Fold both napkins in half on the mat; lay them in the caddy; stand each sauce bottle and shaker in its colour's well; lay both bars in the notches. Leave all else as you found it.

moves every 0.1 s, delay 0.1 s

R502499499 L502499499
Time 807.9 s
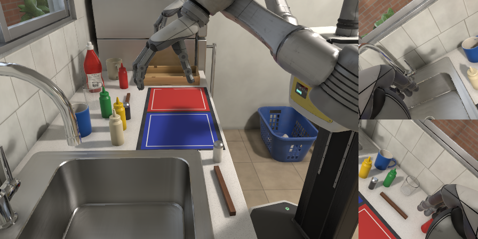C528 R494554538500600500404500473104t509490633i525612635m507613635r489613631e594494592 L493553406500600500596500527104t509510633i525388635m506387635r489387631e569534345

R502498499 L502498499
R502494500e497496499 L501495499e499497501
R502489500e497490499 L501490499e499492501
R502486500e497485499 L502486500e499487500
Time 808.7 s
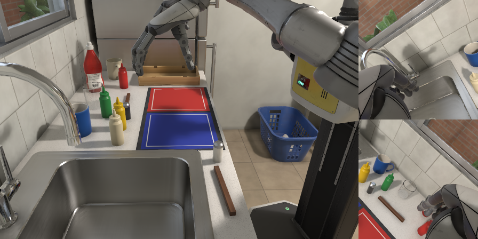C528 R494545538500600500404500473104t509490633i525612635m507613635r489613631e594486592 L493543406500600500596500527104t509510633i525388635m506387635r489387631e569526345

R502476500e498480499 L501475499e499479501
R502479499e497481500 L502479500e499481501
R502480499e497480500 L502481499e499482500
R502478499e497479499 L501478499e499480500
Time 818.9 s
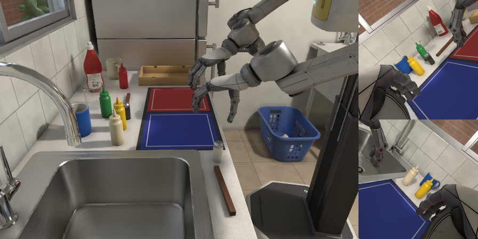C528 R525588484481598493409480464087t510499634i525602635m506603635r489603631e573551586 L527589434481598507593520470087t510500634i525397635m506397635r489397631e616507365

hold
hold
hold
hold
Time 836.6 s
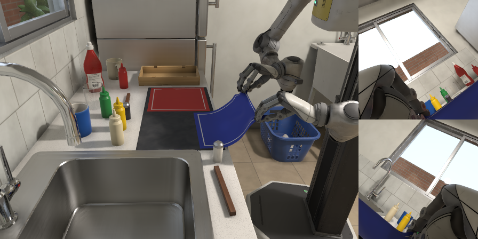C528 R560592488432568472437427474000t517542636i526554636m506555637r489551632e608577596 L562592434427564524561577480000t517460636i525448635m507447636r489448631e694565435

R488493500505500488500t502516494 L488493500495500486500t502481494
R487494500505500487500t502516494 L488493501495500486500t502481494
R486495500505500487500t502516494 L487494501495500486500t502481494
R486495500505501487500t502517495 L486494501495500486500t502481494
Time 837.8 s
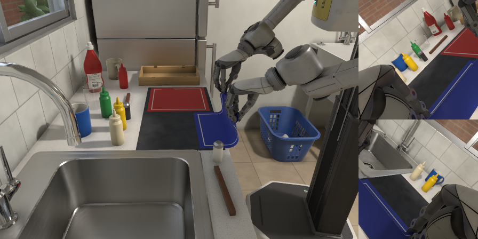C528 R540591487486599494408485463000t517543635i526555636m506555637r489551632e589567585 L543591433484598506594517470000t517459636i525448635m506447636r489448631e631509364

R479506500505500488500t502516495e480483487 L479505499495500486500t502482494
R478507500505500488500t502516495 L479506500495500486500t502482494
R478510501505500488500t502516495 L480508500495500487500t502482494
R478512501505501488500t502515495 L480511500495500487500t502482494
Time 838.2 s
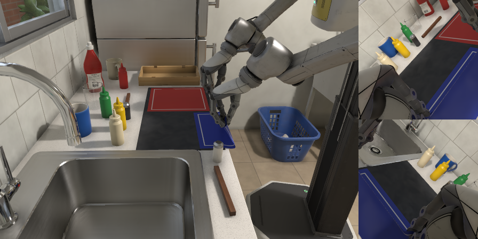C528 R531595487506600502408506462000t517543635i526556636m507555637r489551632e581560579 L534595432505600499595495470000t517459636i525448635m506447636r489448631e610502366

R479515501504501489500t502515495 L480515500495501488500t502482494
R480520501504500490500t502515495 L481519500496501489500t502482494
R483524502504500491500t502515495e489486484 L485523501496500490500t502482494
R486525501503500494500t502515495e486482488 L488525501497500493500t502482494
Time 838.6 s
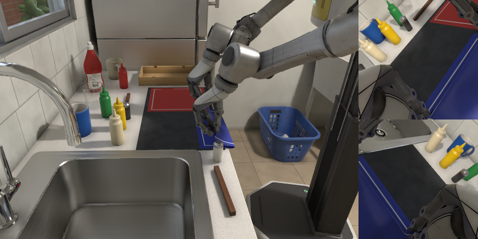C528 R523603486523597509410525463000t517543635i526556636m507556637r489551632e576555571 L526603432523597493592476470000t517459636i525447635m506447636r489448631e596506371

R491523502502500497500t502515495e487483494 L492522501498500496500t502482494
R495518503501501499500t502515495e491487496 L497517500499500498500t502482494
R498510503500501500500t502515495e495493497 L500509500t502482494
Rt502515495 Lt502482494
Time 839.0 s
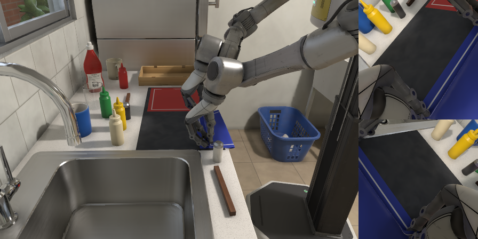C528 R519612486529595512412532465000t517543635i526556636m507556637r489551632e571548568 L523612432530595491590469470000t517459636i525447635m506447636r489448631e589514375

Rt502515495 Lt502482494
Rt502515495 Lt502482494
Rt502515495 Lt502482494
R502500503t502515495 Lt502482494
R506500503t502515495 Lt502482494
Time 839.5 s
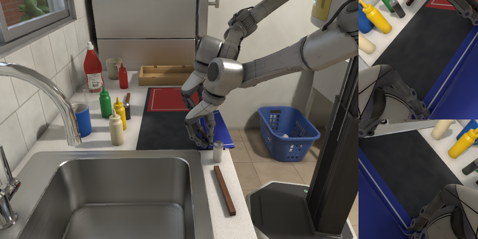C528 R519612486529595512412531465000t517543635i526556636m507556637r489551632e571548568 L522613432530595491590469470000t517459636i525447635m506447636r489448631e589515375

R508500503t502515495 Lt502482494
R509500503t502515495 Lt502482494
R507499502t501513496i498491497m500494497r500502500 Lt502485495i498506498m500503498r499498500
Rt500502498i499501499m500503498r499509500 L502499500t500495497i500496500m500495499r499491501
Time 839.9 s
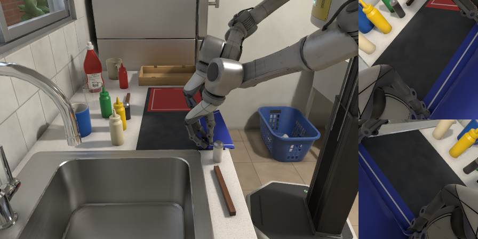C528 R522612486529595511412531464000t517543635i526556636m507556637r489551632e572549569 L522613432530595491590469470000t517459636i525447635m506447636r489448631e589515375

R501500503t498490499i500513501m500512498r500516500 Lt499507498i501485501m500485499r500486501
Rt498487499i499515499m500515498r500519501 Lt498513499i500484500m500484499r500482501
Rt498487499i499515499r500512500 Li499486499m500487500r500489499
Rt499494500i499507499 Li499493499m500494500r500494499
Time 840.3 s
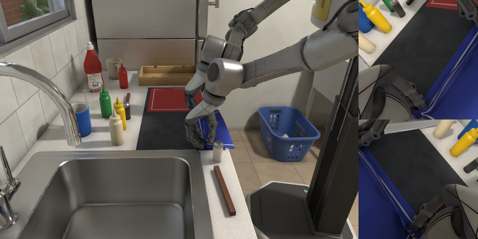C528 R523612487529595512412531465014t516536634i525565637m507566635r489567632e572549570 L523613431530595491590469470014t516464634i526435636m507434635r489434632e589515375

Li500498500
hold
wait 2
R500499501 L500498501
R499498501 L499498501
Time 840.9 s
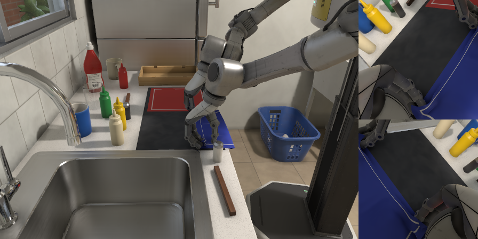C528 R523613487529595512412531465026t515530634i525572636m507571635r489572631e572549570 L523613431529595491590469470026t515471634i525428635m507428635r489428631e589515375

R497497500 L497497501
R495497500 L496497501
R495497501 L495496501
R496496501e494492498 L495496501
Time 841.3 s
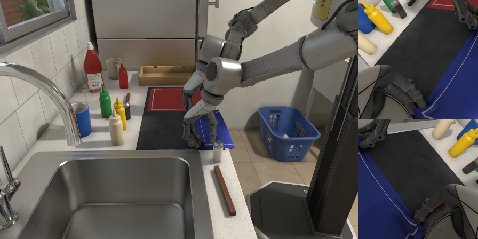C528 R521612486529595512412531465026t515530634i525572636m507571635r489572631e571548569 L521612431529595491590469470026t515471634i525428635m507428635r489428631e588515376

R497497501e492489499 L496497501
R498498501e493490499 L498498501
R499498501e496493498 L500498501
L501498500
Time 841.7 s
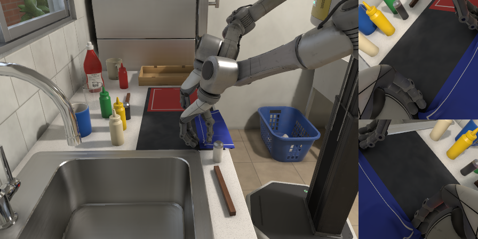C528 R519611486529595512412531465026t515530634i525572636m507571635r489572631e569545569 L519611431529595491590469470026t515471634i525428635m507428635r489428631e587515376

hold
hold
hold
R499489501t500497500i500502500m500503501r500503500 L499489501t499503500i500497500m500497500r500496500
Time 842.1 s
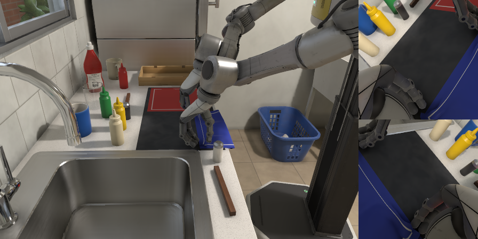C528 R519611486529595512412531465026t515530634i525572636m507571635r489572631e568544569 L519611431529595491590469470026t515471634i525428635m507428635r489428631e587515376

R497478502t500499500i500501500m500501501r500501500 L497479502t500502500i500498500m500499500r500498500
R497473506499501502500t499496500i500504500m500504500r500504500 L497474505500500501500t499504500i500495500m500496500r500496500e495484499
R500475513499502505500t499494500i500506500m500507500r500506500 L499475511500500503500t499507500i500493500m500493500r500494500
R504482526499504509500t498491500i500509500m500510500r500509500 L505482524502499508500t498509500i500491500m500490500r500490500
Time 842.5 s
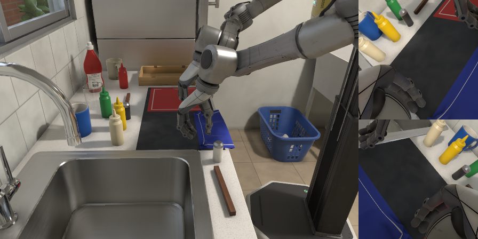C528 R517602488526596511411528465032t515527634i525575636m507575636r489576631e566542571 L517603432528596491591471470034t515474634i525424636m507425635r488424632e586510375

R510492536498507512500t498489500i500510500m500510500r500510500 L510490536504499512500t498510500i500490500m500490500r500489500
R513498542497508514500t498489500i500511500m500510500r500511500e515515546 L514495543505500515500t498511500i500490500m500490500r500489500
R513499543497508514500t498489500i500511500m500510500r500511500 L515498546505500516500t498511500i500489500m500490500r500490500
R513500543498508514500t498489500i500511500m499511500r500511500 L515500547505499516500t498511500i500489500m500489500r500490500
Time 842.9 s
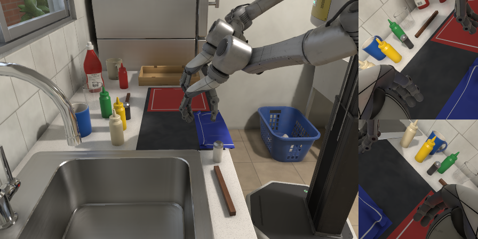C528 R519599503508600505404509474059t512514635i525589636m507588636r488589632e570546589 L520599448510599496595490470060t512487634i525411636m507411635r488410632e590515375

R513500543498508515500t498489499i500510499m499511499r500510500 L514500547506499516500t498510499i500489499m500489500r500490500
R512500543498508515500t499491499i500508499m500509499r500509500e527514538 L514500546506499516500t499508499i500492499m500492500r500492500
R513500543497508515500i500505500m500505500e528512537 L515500546505499516500i500496500m500495500
R513501543497508515500e532512535 L516501546505499516500e515551527
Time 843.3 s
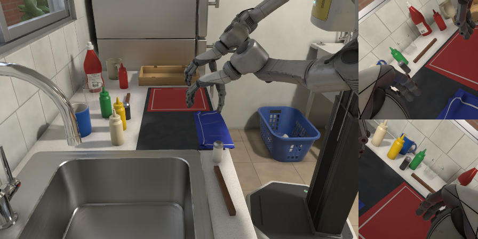C528 R523598522485599501402486486084t510501634i525601635m506601635r488602632e581553608 L524598468486599504595515472085t511499634i525398635m507399635r488398632e596536381

R513502542498508515500e534512532 L516503545505500516500
R516507540498507515500e537512529 L518508541505500516500
R520513537498505516500e540512527 L522515536505500516500
R525521533499504517500e542513523 L526521531505500516500
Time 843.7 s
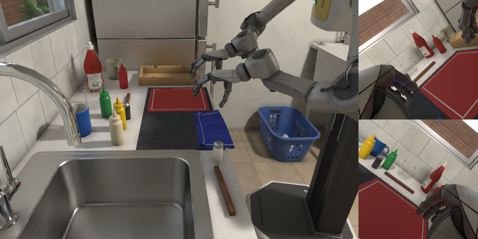C528 R528600539463593499407463498087t510499634i525602636m506602635r488604632e596558622 L530600487463592510589539474087t510500633i525398635m507397635r488397632e604557392

R527527528500502517500e541513518 L526526526505500516500
R520530520500500516500e532511509 L517529518504500514500
R509531514501500513500e520509501 L506529512504500511500
R499527506501500509500e508507495 L497525506503501508500
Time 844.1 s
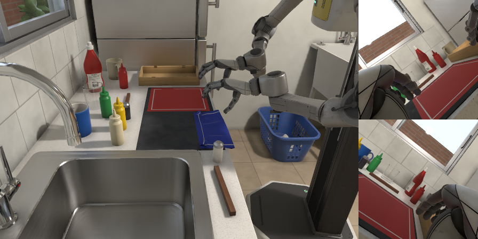C528 R536610550442581500419442500087t510499634i525602636m506602635r488604632e613563631 L537610497443581515578559478087t510500633i525398635m507397635r488397632e620571404

R493519501500499506500 L493518501502501505500
R494509500 L495509499
hold
R502499500
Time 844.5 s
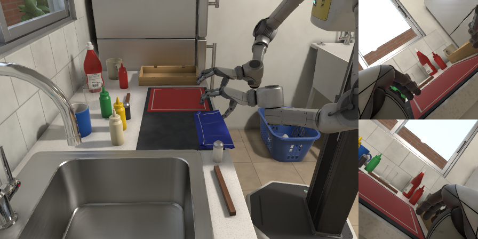C528 R533617551436577500423436500087t510499634i525602636m506602635r488604632e614566628 L534617498438577518574564479087t510500633i525398635m507397635r488397632e621573407

hold
R501500500 L501500501
R496506500 L496506500
R493512500 L493512500
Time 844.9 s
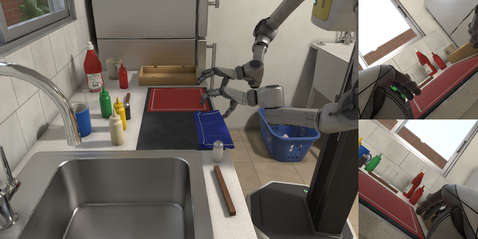C528 R533617551436577500423436500087t510499634i525602636m506602635r488604632e615566628 L535617498438577518574564479087t510500633i525398635m507397635r488397632e621573407

R494513500 L493513500
R497511500 L496510500
R499508500 L499508500
R501506500 L501507500
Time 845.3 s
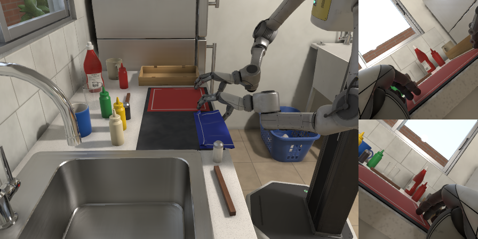C528 R530623551436577500423436500087t510499634i525602636m506602635r488604632e614567626 L532623498438577518574564479087t510500633i525398635m507397635r488397632e619574409

R502504500 L502504500
R503503500 L503502501
R504502500 L504501501m500502500
R505501500 L506501501m500503500
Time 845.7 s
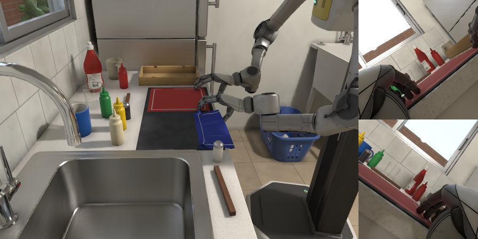C528 R531624551435576500424435500090t510499634i525605635m506605635r488604632e614568625 L532624498438576518573565479089t510500633i525395635m506395635r488397632e619575410

R507501500i500496500m501496500 L507501501i500504501m500504501
R508501500i500495500m501495500e501500502 L508500500m500505501
R509501501i500494501m500494500e500500502 L508500500i500505501m500506500e500499498
R508501501m500493500 L508501500i500506501m500506500
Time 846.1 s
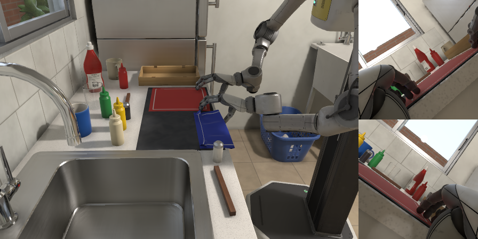C528 R533624551435576500424435500090t510499634i525605635m507606635r488604632e615568625 L534624498438576518573565479090t510500633i525395635m506394635r488397632e620575409

R507501500i500494501 L507501501m500506500
R508501500m500493500 L507501500m500506500
R509501500i500493501 L508501500i500507501m500507500
R508501500i500493501m499493500 L508501500
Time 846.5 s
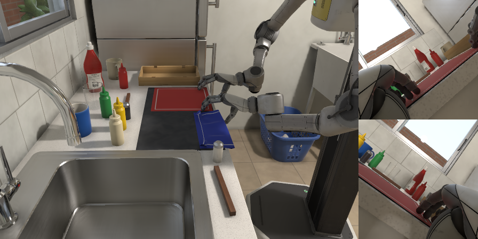C528 R535624551435576500424435500089t510499634i525605635m507605635r488604632e616568626 L536624498438576518573565479089t510500633i525395635m506395635r488397632e621575409

R508501501i500493501 L508501500m500507500
R508502501i500493501m499493500 L508501500i500507500m500507500
R508502501i500493501m500493501 L508501500m500507500
R508502501i500492501 L508502501i500507501
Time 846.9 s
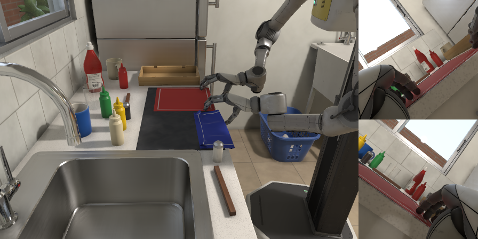C528 R537624551435576500424435500089t510499634i525604635m506604635r488604632e617568627 L539624498438576518573565479088t510500633i525397635m506397635r488397632e622575408

R508502501 L508502501m500507500
R509502500m500492500 L508502500
R509502500i499492501 L508502500i500507501
R508502501 L509502500
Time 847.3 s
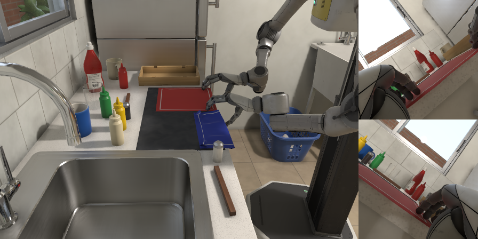C528 R540624551435576500424435500089t510499634i525604635m507604635r488604632e619569627 L541624498438576518573565479088t510500633i525396635m506397635r488397632e624575408

R508502501m499491500 L509502500i500508501
R508502501i499491501 L508502500
R508502501 L508502500
R509502501 L509502501m500508501
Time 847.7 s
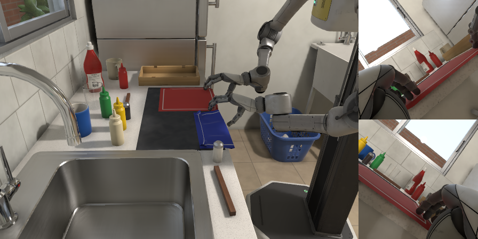C528 R542624551435576500424435500088t510499634i525603635m506603635r488604632e620569628 L543624498438576518573565479088t510500633i524396635m506397635r488397632e625575408

R509502500m500491500e501500500 L509502501
R508503500 L509502501i501509502
R507503500 L507502500i501509501
R507503501 L506502500m501508500
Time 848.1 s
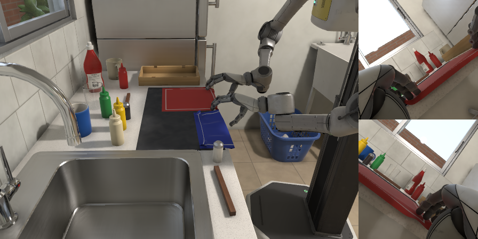C528 R544624551435576500424435500087t510499634i525603635m506603635r488604632e621569628 L546624499437576518573565479087t510500633i525399636m506397636r488397632e627575408

Ri500492501
Ri500494501 Li500505501
Li499504501
Ri500495501 Li499503500m500507499
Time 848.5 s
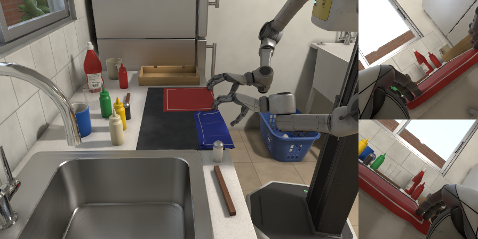C528 R545624551435576500424435500086t510499634i525601636m506602635r488604632e622569628 L547624499437576518573565479085t510500633i525400636m507398636r488397632e627574408

Lm500506499
Ri500496501m500493499 Li500502500
hold
Li500501500
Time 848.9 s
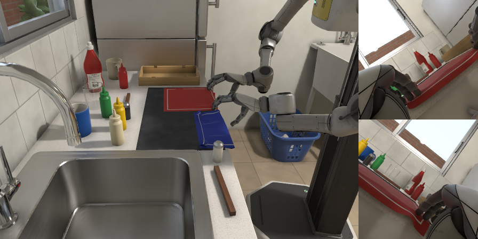C528 R545624551435576500424435500086t510499634i525601636m507601635r488604632e622569628 L547624499437576518573565479085t510500633i525400636m507398635r488397632e627574408

Ri500496500m500495500
Ri500497500 Lm500505500
Li499500501
R501502500m500496500
Rt500503500i500498500m500496501r500499500 L501501500t500497500i500501500m500504500r500501500
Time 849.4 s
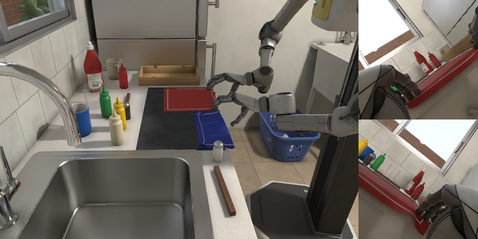C528 R545624552435576500424435500086t510499634i525601636m507601635r488604632e622569628 L547624499438576518573565479086t510500633i525399636m507398635r488397632e627574408

R500499500500500500500t500504501i500499500m500498501r500496500 L500498500500500500500t500492501i500504500m500503501r500504500
R499496500500500501500t500508501i500497501m500497501r500492500 L499495500500500501500t500497500i500499499m500501500r500500499
R497496500500500503500t500503500i500498500m500497500r500499500 L498496501501500503500t500498500i500500499r500502500
R497497500500500505500t500502500i500498500m500497500r500498500 L497498501502500505500t500498500i500504500r500504500
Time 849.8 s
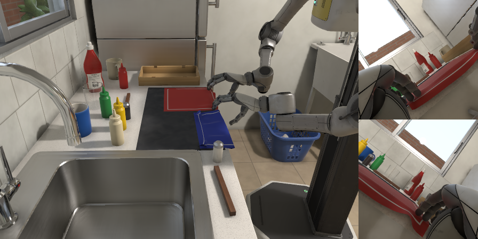C528 R545623552434575500425434500080t511504634i525600636m507599636r488599632e622569628 L546623499437576518573565479079t511495634i525400636m507400635r488400631e627574408

R497499500500500506500t500502499i500499499m500496499r500497500 L497500501502500506500t500497500i500506500m500499500r500505500
R496501500500500507500i500498500m500496500 L496500501502500507500t500496500i500502500m500502500r500505500
R495501500500500508500t501503500i500497500m500496500r500496500 L496500501502500508500t500492500i500503500m500504500r500504500
R495501500500500509500t501505500i500496500m500496500r500496500 L495501501503500509500t500498500i500503500r500502500
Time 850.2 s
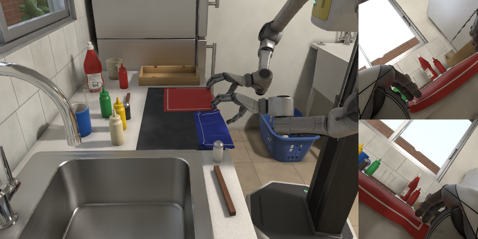C528 R543623551428569500431428500072t512507634i525597636m507594635r488596632e621570627 L544622499430569520566572481075t511493634i525404635m507399635r488404631e625575409

R495501500500500510500t501505500m500496500r500496500 L495501501503500509500t501497500i500506500m500505500r500504500
R496501500500500509500t501504500i500496500m500495500r500495500 L496501501502500509500t501497500i500505500m500506500r500505500
R496500500500500508500t501504500i500496500m500496500r500495500e493502491 L496500500502500508500t501496500i500505500m500509500r500505500
R496499500500500508500t501504500i500495500m500496500r500495500e492502491 L496500501502500507500t501496500i500505500m500506500r500505500
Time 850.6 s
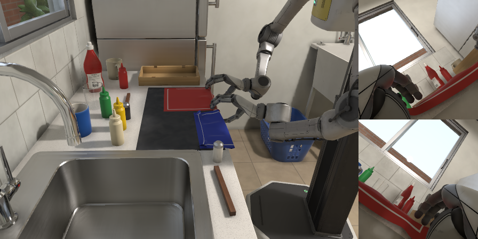C528 R540623552419558500442419500062t512512634i525593636m507589635r489591632e620572623 L541622500422558522556581484064t512488634i525410635m507406635r488409631e622576411

R496499500500500507500t501504500i500496500m500496500r500495500 L496499501502500507500t501496500i500505500m500505500r500505500
R496499500500500506500t501504500i500495500m500495500r500495500 L497498501502501506500i500505500m500505500r500505500
R497498500500500504500t501504500i500495500m500496500r500496500 L498498501501500504500t501497500i500505500r500505500
R498497500500500503500i500495500m500496500r500496500 L499498500500500502500t501497500i500505500m500505500r500505500
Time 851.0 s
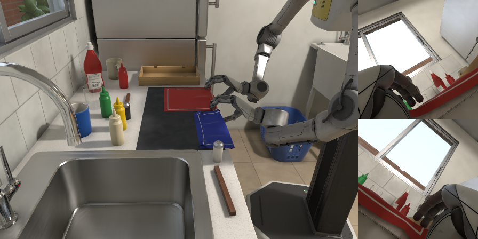C528 R537622551413549500451413500052t513517634i525587636m507583635r489584632e618573620 L539622500416549524547587486052t513483634i524416635m507414635r489416631e618577414

R500497500t500503500i500495500m500496500r500496500 L499497500500500501500t501496500i500505500m500505500r500504500
R501497500t500503500i500495500m500495500r500495500 L500497501i500505500m500504500r500504500
R501497501t501503500i500494499m500496500r500496500 L501497501t501497500i500504500m500504500r500504500
R502497501t501503500i500494500m500496500r500496500 L502496500t500497500i500504500m500504500r500505500
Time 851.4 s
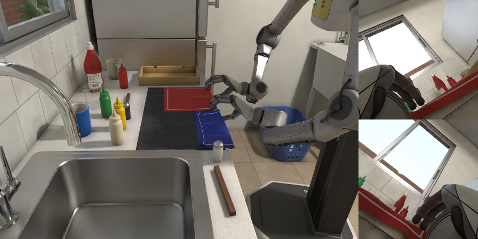C528 R537621551412547500453412500042t514521634i525580636m507578635r489578632e617573619 L538621500415547524545588487042t514479634i524422635m506420635r489421631e618577414

R502496500t501503500i500495500m500496500r500496500 L502496500t501497500i500504500m500504500r500504500
R502496500t501504500i500496500m500495500r500495500 L502497500t501495500i500504500m500504500r500504500
R502497500i500495500m500496500r500496500 L503497501i500504500m500504500r500504500
R503497500t501504500i500495500m500496500r500496500 L503497501t501496500i500504500m500504500r500505500
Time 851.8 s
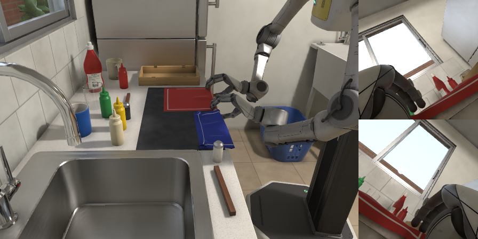C528 R537620552412547500453412500032t514525634i525573635m506572635r489573632e617572620 L539620500415547524545588487033t514475634i524428635m506425635r489427631e618577413

R503496500i500495500m500496500r500496500 L502497501t500497500i500504500m500504500r500504500
R502496500t501504501i500495500m500495500r500495500 L502496500t501496500i500505500m500504500r500504500
R502497500t501507501i500496500m500496500r500496500 L502496500t501493500i500504500m500504500r500504500
R503497500t501509500i500495500m500496500r500496500 L503497500t501496500i500505500m500504500r500505500
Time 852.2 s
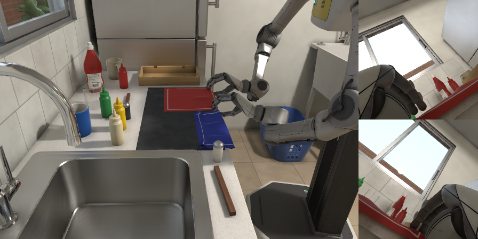C528 R538619552412547500453412500022t515529634i525567635m506567635r489567632e618572621 L539618501415547524545588487023t515471634i524433635m506430635r489432631e619577413

R503497500t500502500i500498500m500499500r500494500 L503497501t501494500i500504500m500504500r500504500
R502496500t500505498i500495499m500497499r500492500 L502497501t500497500i500505500m500504500r500504500
R502496501t501509497i499493498m500495499 L502497501t500497500i500505500m500504500r500505500
R502497501t501510497i499493498 L502497500t500497500i500505500m500505500r500505500
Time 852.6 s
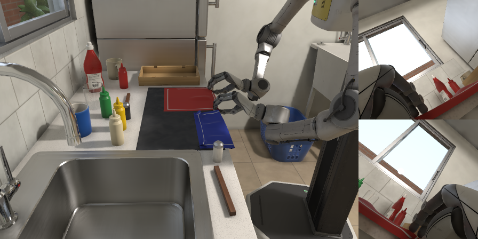C528 R538617551412547500453412500011t516536634i525562635m506563635r489560632e618572622 L540617501415547524545588487011t516464634i525439636m506435635r489438631e619576413

R502498500t500507498 L502497500i500506500m500505500r500506500
Rt500504499m500498499r500499500 Lt500497500i500506499m500505500r500506500
R501496500500500497500t500504499i500497499r500498500 L501496500499500498500t500497500i500503499m500505500r500502500
R502492500500500494500t500505499 L502493500499500495500t501497501i500499500m500504500
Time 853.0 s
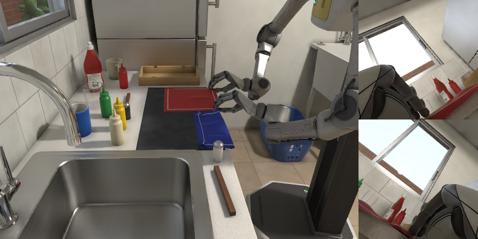C528 R539617552412547500453412500000t517543632i524557634m507560635r489557632e618571622 L540617501415547524545588487001t517461634i525446636m506441635r489445632e620576412

R502490500500500493500t500505498 L502490500498500493500t501496500i500500501m500504500r500501500
R503490500500500493500t500505498m500497499 L502490500498500493500t501495500i500503499m500505500r500503500
R502490501500500493500t500505498i499496499 L503490500498500493500t501495500
R502491501500500493500t500505498 L503490500498500494500t501495500
